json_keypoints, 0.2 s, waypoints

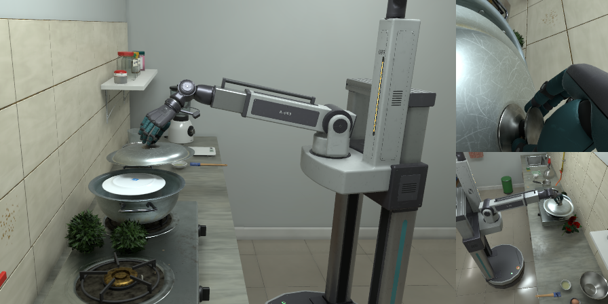R 744 -64 344, 41 -18 -89, 60 79 11, 36, tips 16 26 121, 21 74 123, 4 78 123, -12 72 120, -27 74 107. Base. Camera 920 1499 756, -27 -92 -28, -96 28 3
{"arm": {"points": [695.0, -42.2, 451.1, 727.6, -86.3, 340.8, 760.9, -42.2, 347.0], "thumb": [15.9, 25.5, 121.3], "index": [21.3, 73.9, 122.6], "middle": [4.3, 78.4, 123.1], "ring": [-12.3, 71.8, 119.7], "little": [-27.3, 73.7, 107.4]}, "base": [0.0, 0.0, 0.000]}

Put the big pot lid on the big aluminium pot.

{"arm": {"points": [716.6, 8.2, 447.4, 752.8, -30.9, 337.9, 778.3, 0.5, 342.8], "thumb": [15.5, 41.4, 116.9], "index": [20.9, 66.9, 121.7], "middle": [4.2, 70.4, 121.3], "ring": [-12.3, 72.2, 119.7], "little": [-27.2, 74.4, 107.4]}, "base": [-0.1, 0.1, 0.000]}
